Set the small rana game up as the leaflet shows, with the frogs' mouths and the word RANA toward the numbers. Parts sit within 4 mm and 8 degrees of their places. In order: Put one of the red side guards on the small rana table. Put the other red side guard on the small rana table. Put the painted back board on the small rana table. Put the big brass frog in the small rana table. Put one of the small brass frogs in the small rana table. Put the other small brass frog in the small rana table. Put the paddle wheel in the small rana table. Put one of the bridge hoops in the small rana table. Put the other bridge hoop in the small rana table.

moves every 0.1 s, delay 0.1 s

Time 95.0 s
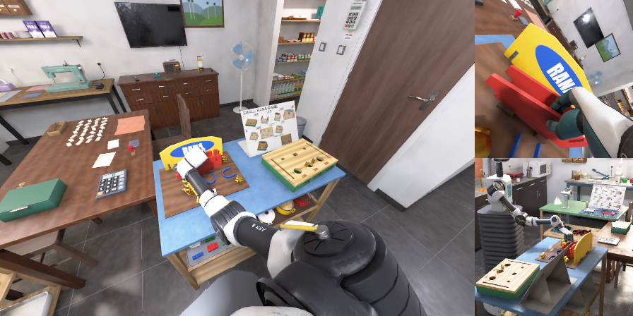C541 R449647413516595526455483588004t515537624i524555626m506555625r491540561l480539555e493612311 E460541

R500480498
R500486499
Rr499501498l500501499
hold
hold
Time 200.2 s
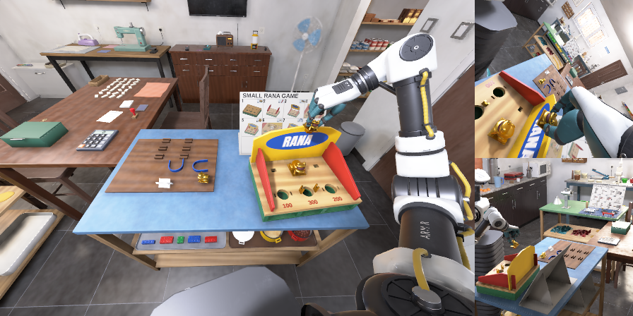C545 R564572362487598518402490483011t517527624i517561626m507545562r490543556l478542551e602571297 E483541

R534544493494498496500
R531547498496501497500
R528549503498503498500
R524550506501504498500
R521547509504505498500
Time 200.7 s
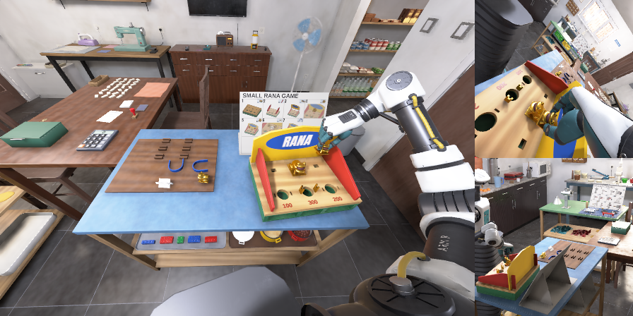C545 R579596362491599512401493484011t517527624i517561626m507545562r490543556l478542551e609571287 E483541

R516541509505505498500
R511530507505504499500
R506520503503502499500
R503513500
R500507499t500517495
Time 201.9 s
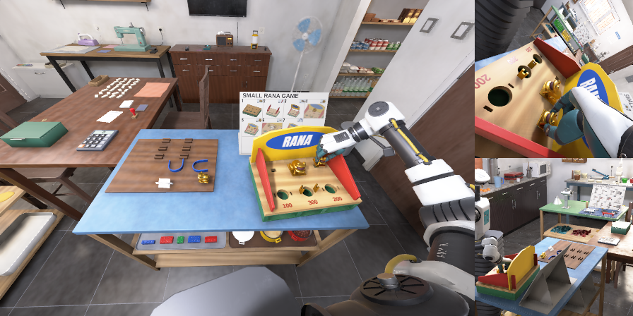C545 R585613366494598518401496490011t517527624i517561626m507545562r490543556l478542551e610574284 E483541

R498504500501501500500
R499503499
R500503498
R500502498
R499501498
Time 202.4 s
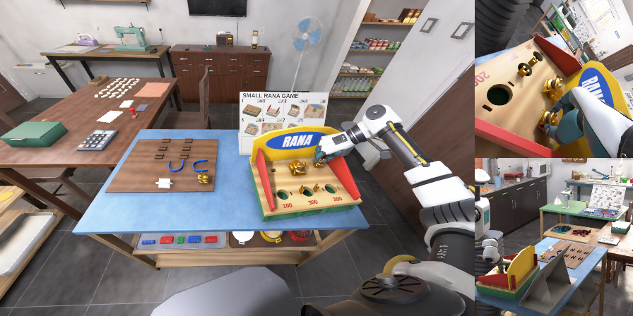C545 R585615366494598519401496491011t517527624i517561626m507545562r490543556l478542551e610574283 E483541

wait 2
R499498499
R499495499
R499493499
R499492498
R499493498
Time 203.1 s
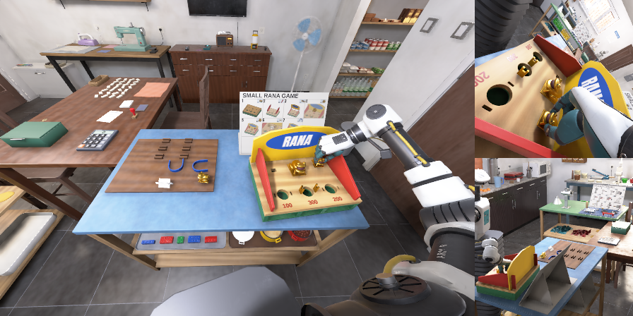C545 R585614366494598519401496490011t516527624i517561626m507545562r490543556l478542551e610574283 E483541

R499495498
hold
hold
R499499499500500501500
R499502500499500501500
R499504500
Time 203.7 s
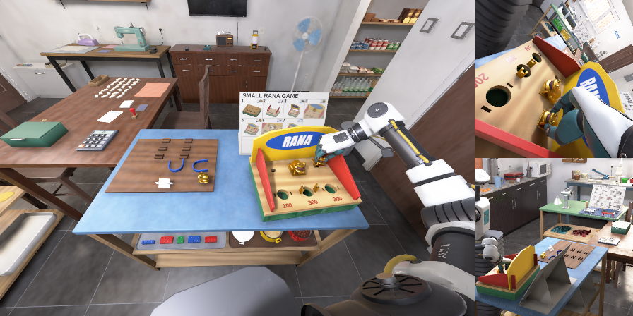C545 R585614366494598519401495490011t516527624i517561626m507545562r490543556l478542551e610575284 E483541

R499504499
R500502498
hold
hold
hold
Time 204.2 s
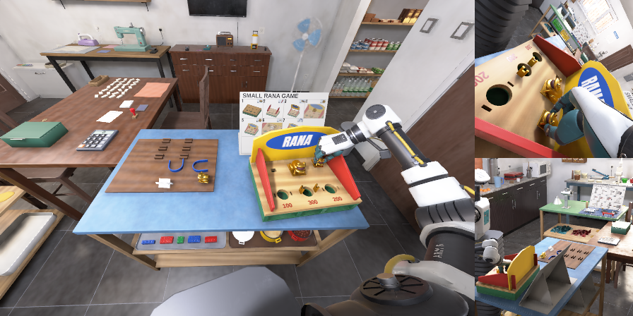C545 R585615366493598518401495491011t516527624i517561626m507545562r490543556l478542551e609576285 E483541

R499497499
R499494499
R499492499
R499491498
R499493498
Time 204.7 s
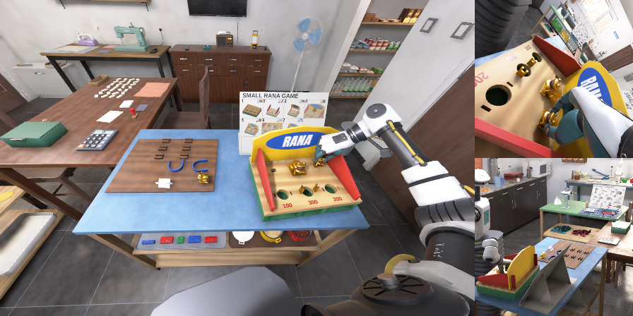C545 R585614366493598518401495490011t516527624i517561626m507545562r490543556l478542551e609575284 E483541

R500495498
hold
hold
hold
R499499497501499499500
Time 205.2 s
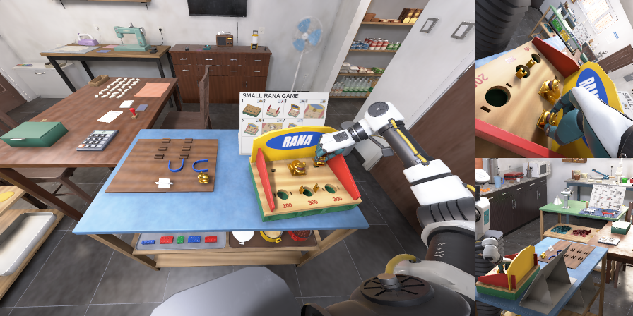C545 R585613366493598518401495490011t516527624i517561626m507545562r490543556l478542551e609575285 E483541

R500500496501498499500
R500502496
R500503497
R499504498
R499503498
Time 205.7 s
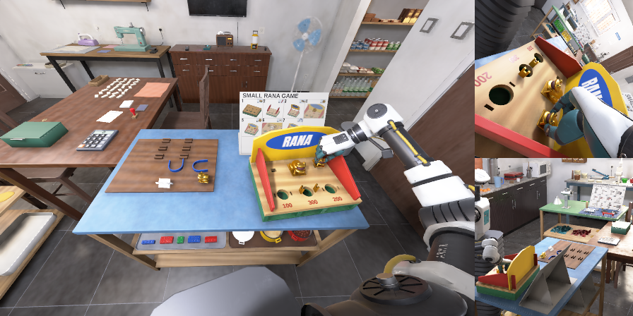C545 R585615366494598519401496489011t516528624i517561626m507545562r490543556l478542551e610575284 E483541

hold
R499501498
Rt503517495i502484494
hold
R500501499
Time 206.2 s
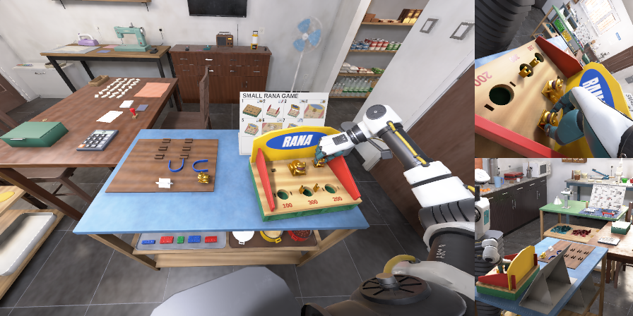C545 R585615366494598519401496489010t516528624i517562626m507545562r490543556l478542551e610575284 E483541

hold
hold
R499498499
R499495499
R499493499
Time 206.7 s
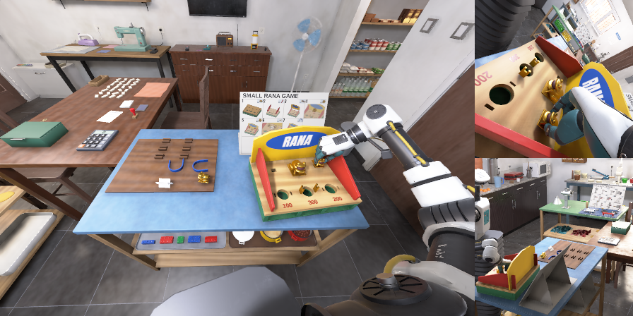C545 R585615366494598519401496489010t517528624i517562626m507545562r490543556l478542551e610575284 E483541

R499492498
R499492498
hold
hold
hold
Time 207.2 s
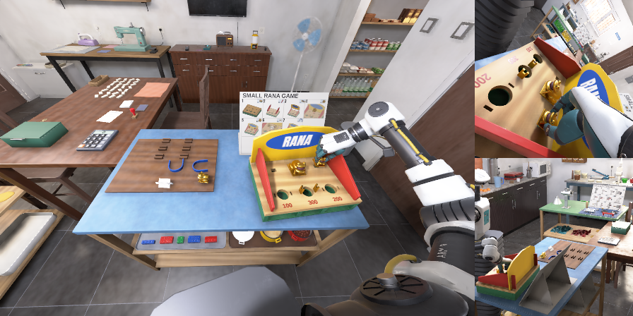C545 R585613366494598519401496489010t517528624i517562626m507545562r490543556l478542551e610574284 E483541

R498500499501499500500
R497503499501499499500
R497505499
R498505498
hold
hold
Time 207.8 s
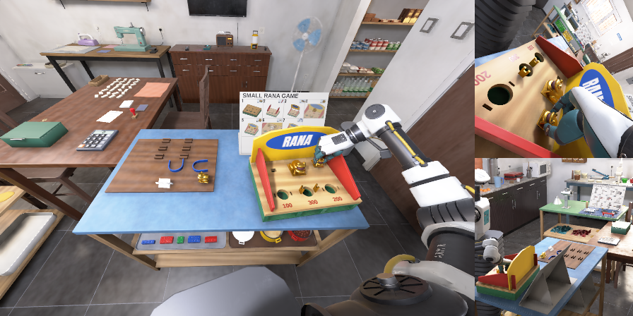C545 R584615366494598520401497488010t517528624i517562626m507545562r490543556l478542551e610575284 E483541

hold
hold
R500497499
R500495499
R500493499
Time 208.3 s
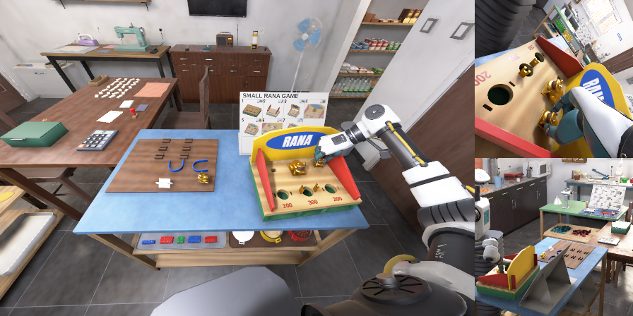C545 R584615366495598519401497488010t517528624i517562626m507545562r490543556l478542551e609575284 E483541

R499492498
R499492498
hold
hold
Rt500517495i502483494
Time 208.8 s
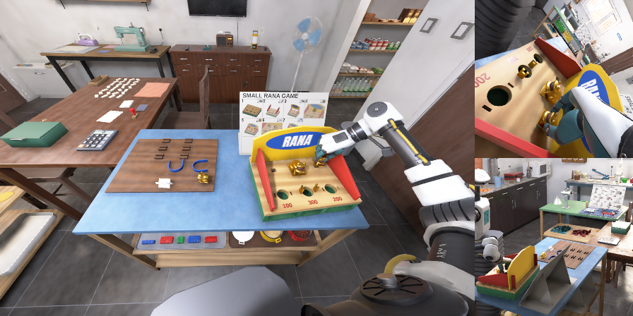C545 R584613366495598519401497488010t517528624i517562626m507545562r490543556l478542551e610574284 E483541

hold
hold
R501499499500499500500
R502501499
R502503500
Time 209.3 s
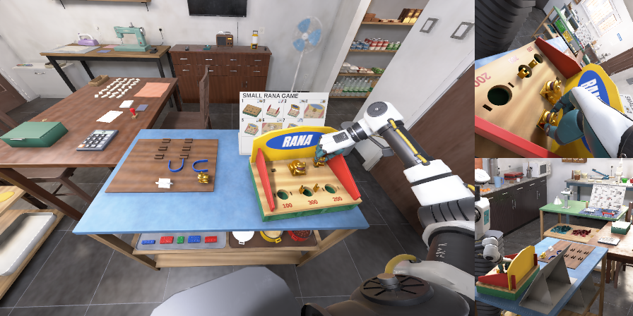C545 R585613366494598519401497487010t517528624i516562626m507545562r490543556l478542551e609575285 E483541

R501503499
R500503498
R499503498
hold
hold
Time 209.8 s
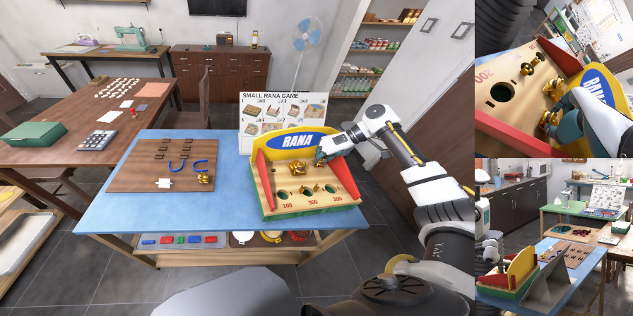C545 R585616366494598519401497487010t517528624i516562626m507545562r490543556l478542551e609576285 E483541

hold
R500501498
R500504498
R499506498
R499505499
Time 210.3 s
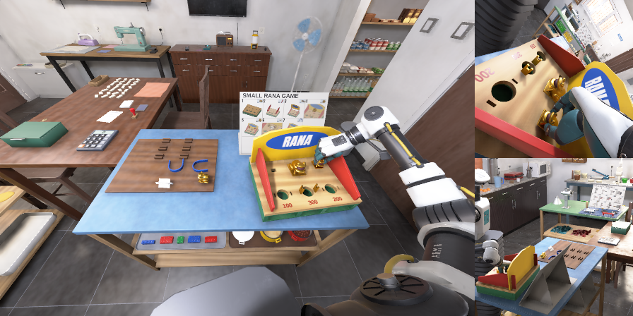C545 R585618366494598519401497487010t516528624i516562626m507545562r490543556l478542551e608577285 E483541

R499503499
Rt500513497i501487496
Rt500504499i500495499
Rt500499500i500501500
Rt501496500i501503500
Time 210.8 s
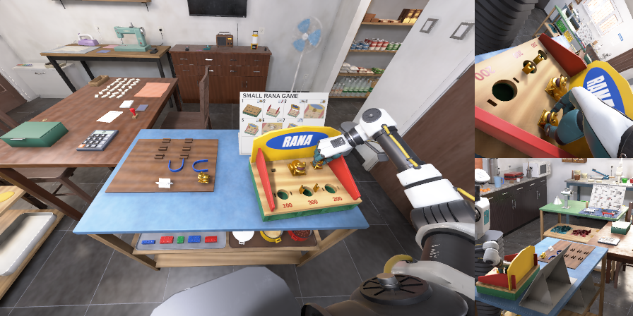C545 R585619366494598519401497487011t516528624i516564626m507545562r490543556l478542551e608578285 E483541

R500499499t501494500i501504499
Rt500489500i500511499m500499505r500498504l500498504
Rt499494500i499511499m500499506r500499503l500499503
Rt499498500i499506500m500500506r500498507l501498506
R499497498t499501500m500500506r500499504l500500503
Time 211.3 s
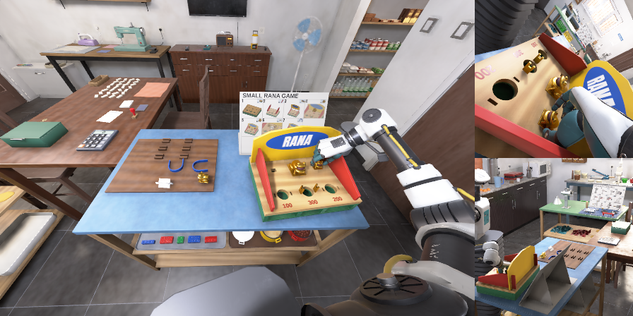C545 R585619366494598519401497487026t516519624i516575625m507544568r490542560l478540554e608578285 E483541

R499493498m499500506r500500504l500500503
R499488498r500500502l500500502
R500480497r500500502
R500476496m500500501r500500502
R500477496r500500502l501500501
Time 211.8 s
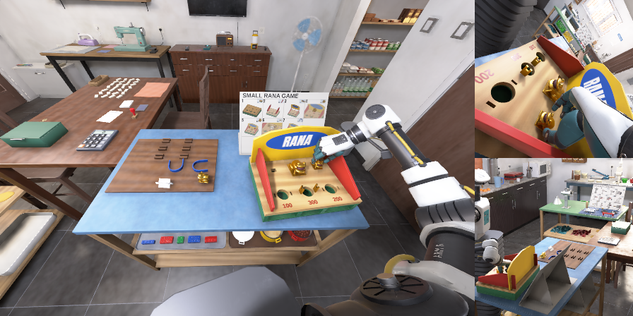C545 R585613365494598519401497487024t515520624i516574625m506544574r490541565l478540558e610574284 E483541

R500482497r500499501
R499490498r500499501
Rl500499501
hold
hold
R500488495498500499500t500496500i500504500
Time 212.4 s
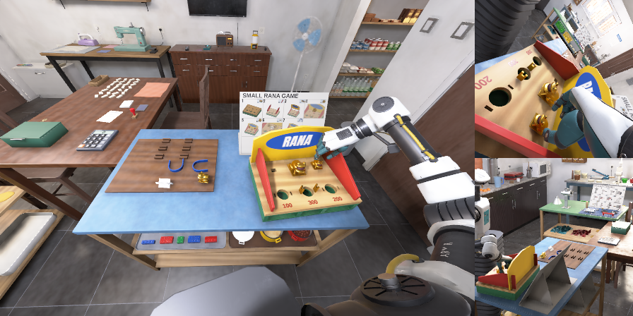C545 R585609365494598519401497487024t515520624i516574625m506543574r490540566l479539560e610572284 E483541

R500476492496500498500
R501459491494502497500
R502449491493504497500
R503442496494509497500
R502443504496514497500
